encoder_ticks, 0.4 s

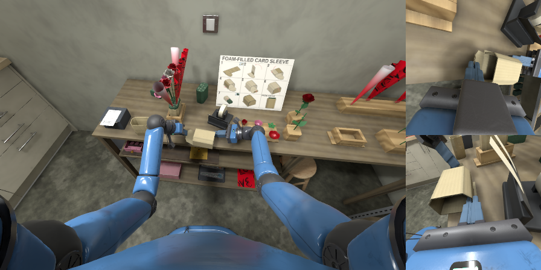R joints 7 27 52 71 -80 82, 632 -71 25, 22 91 -35, 97 -23 0, 2. L joints -2 18 91 25 -83 -2, 622 99 50, 38 -44 -82, -21 -90 39, 2. Torso joints 638. Base. Head 0 54. Camera 103 0 754, 58 0 -81, 0 -100 0
2123,2360,2641,2855,1139,2984,2,2021,2248,3081,2334,1100,2021,2,638,0,0,2048,2048,2667

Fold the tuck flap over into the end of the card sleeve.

2123,2362,2637,2858,1139,2983,0,1941,2234,3102,2124,1125,2029,0,638,0,0,2048,2046,2666
